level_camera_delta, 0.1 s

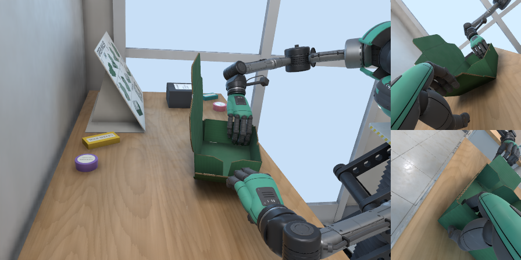R 183 428 930, 1 100 -7, 14 -7 -99, 13, tips 19 46 121, 21 75 127, 3 71 126, -14 67 124, -28 60 109. L 143 390 538, -14 73 66, 14 68 -72, 47, tips 15 -16 124, 20 -77 125, 3 -78 125, -12 -78 122, -27 -81 109. Base. Camera 454, 3 41 91, 100 -8 0

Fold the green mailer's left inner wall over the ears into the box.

R500505499501500499487t498518491i500492499m500499500r500498500l501497499 L503485526499505500501t500500500i501500501m501500500r500500500l500500500
